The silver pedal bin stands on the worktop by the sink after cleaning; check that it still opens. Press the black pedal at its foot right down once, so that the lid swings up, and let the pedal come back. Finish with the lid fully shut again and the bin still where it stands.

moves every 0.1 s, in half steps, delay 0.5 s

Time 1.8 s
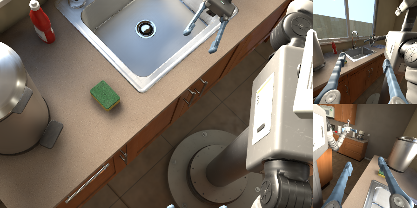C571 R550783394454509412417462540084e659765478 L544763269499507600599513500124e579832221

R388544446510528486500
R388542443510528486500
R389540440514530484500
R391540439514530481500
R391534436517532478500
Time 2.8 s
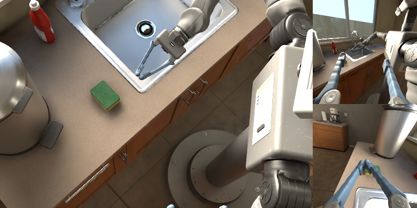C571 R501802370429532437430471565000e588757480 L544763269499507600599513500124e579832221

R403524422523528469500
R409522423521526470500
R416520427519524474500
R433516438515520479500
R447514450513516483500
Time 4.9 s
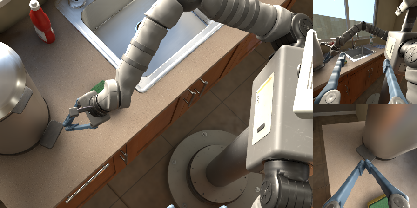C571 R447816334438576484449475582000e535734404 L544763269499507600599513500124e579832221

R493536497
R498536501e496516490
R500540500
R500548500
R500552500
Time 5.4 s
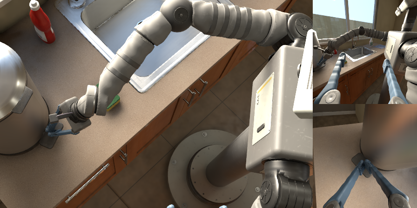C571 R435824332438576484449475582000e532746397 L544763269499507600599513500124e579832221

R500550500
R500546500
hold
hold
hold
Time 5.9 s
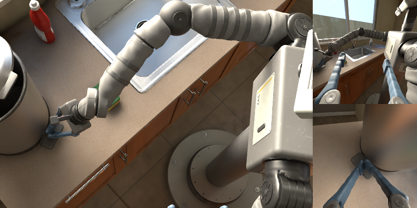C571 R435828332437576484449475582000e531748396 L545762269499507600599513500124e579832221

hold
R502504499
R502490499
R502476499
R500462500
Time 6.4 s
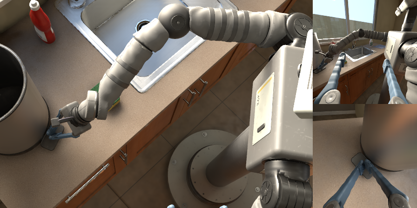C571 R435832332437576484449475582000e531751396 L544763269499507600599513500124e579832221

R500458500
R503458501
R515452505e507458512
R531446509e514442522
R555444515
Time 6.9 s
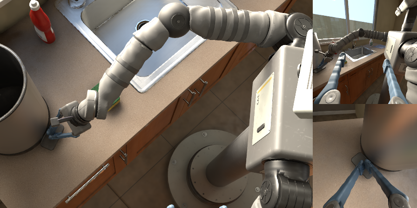C571 R435829332437576484449475582000e531749397 L544763269499507600599513500124e579832221

R568450518
R552468515
R526486507
hold
hold
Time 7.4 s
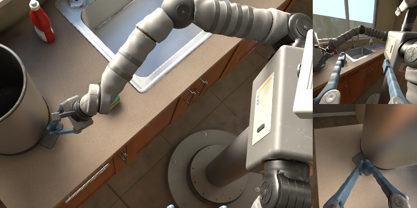C571 R440818333437576484449475582000e534738401 L544763269499507600599513500124e579832221

hold
R523480507500500500540
R548458512500500500540
R568436518500500500540
R577430520502500499540e542422537
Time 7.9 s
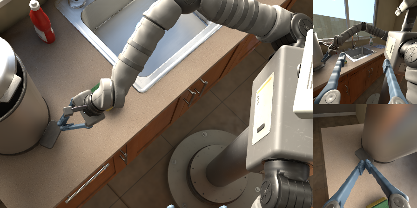C571 R446813335437576484449475582000e536732405 L544763269499507600599513500124e579832221

R576432519501500497540e546426535
R568440518501500497540
R545462512499500498540
R520482506500500500540
R506496501502500499540
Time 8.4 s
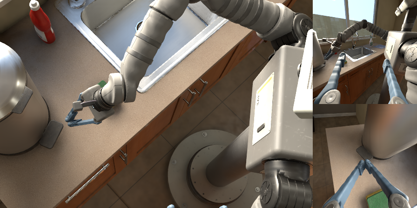C571 R457804337437576484449474582010e541722411 L544763269499507600599513500124e579832221

R500500500502500499534
hold
hold
hold
hold
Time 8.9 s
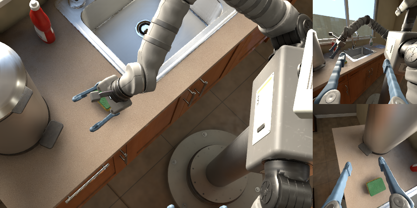C571 R466796340437576484449474582105e547713415 L544763269499507600599513500124e579832221

hold
hold
hold
hold
hold
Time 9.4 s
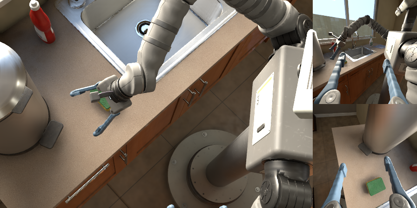C571 R466796340437576484448474582124e547713415 L544763269499507600599513500124e579832221

hold
hold
hold
hold
hold
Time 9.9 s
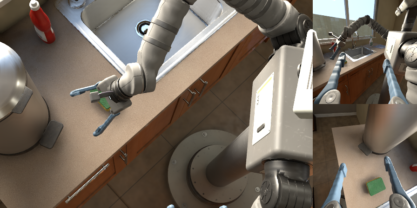C571 R466796340437576484448474582124e547713415 L544763269499507600599513500124e579832221

done
